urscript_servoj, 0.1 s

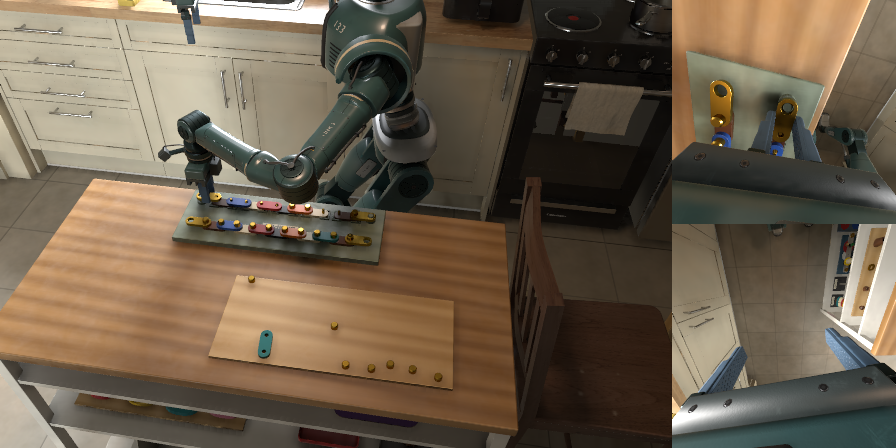R joints 112 33 -99 79 -73 97 -135, 525 -185 269, 0 0 -100, 0 100 0, 110. L joints 61 52 -66 98 -107 93 31, 469 276 49, 0 1 -100, -19 -98 -1, 25. Torso joints 384. Base. Camera 192 1400 1043, -3 -71 -71, -100 5 0
servoj([1.9502, 0.5798, -1.7250, 1.3759, -1.2715, 1.6878, -2.3528]) # right
rq_move(0) # right
servoj([1.0627, 0.9081, -1.1461, 1.7181, -1.8762, 1.6276, 0.5393]) # left
rq_move(197) # left
set_torso([0.384])
set_base([0.000, 0.000, 0.0000])

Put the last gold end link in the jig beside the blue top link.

servoj([1.0525, 0.9063, -1.1503, 1.7133, -1.8847, 1.6146, 0.5369]) # left
rq_move(255) # left
set_base([0.000, 0.000, -0.0001])
